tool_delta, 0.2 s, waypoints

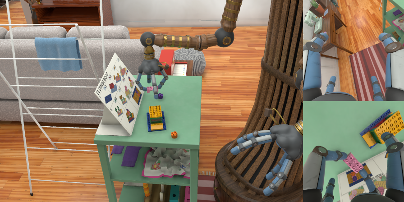R -65 1004 1573, 2 99 -16, -98 -1 -18, 59, tips 0 -39 170, 116 0 176, 0 39 171, -116 0 177. L 287 827 789, -75 65 -7, -16 -8 98, 195, tips 0 110 179, 110 0 179, 0 -110 179, -110 0 179. Base. Camera 1869, -4 57 82, 100 7 0

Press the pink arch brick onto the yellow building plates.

R553507503500501500485t500506497i500500500m500490496r500500500 L500500500500500500500 B500500500
